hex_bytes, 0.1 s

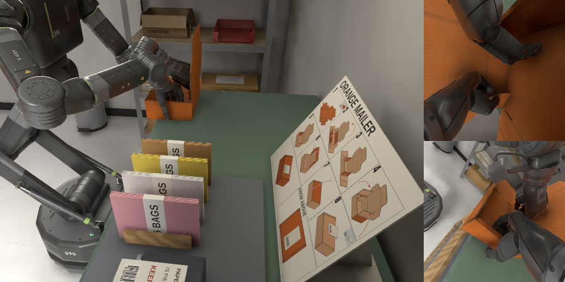R -147 522 949, 15 99 -5, 11 4 99, 45, tips 15 17 124, 21 77 125, 4 77 125, -12 77 122, -27 80 110. L -75 505 1097, 37 80 47, -83 6 55, 0, tips 15 -41 122, 17 -52 123, 7 -45 62, -10 -43 56, -22 -41 51. Base. Camera 1370, 0 56 83, 100 -1 0

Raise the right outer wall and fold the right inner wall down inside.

81580882F8098728057BE8027ED8008008138008008148008008148007FF8158007F68057E2800800800FFF7E18558277E67A083A800800800800800800800800800800800800
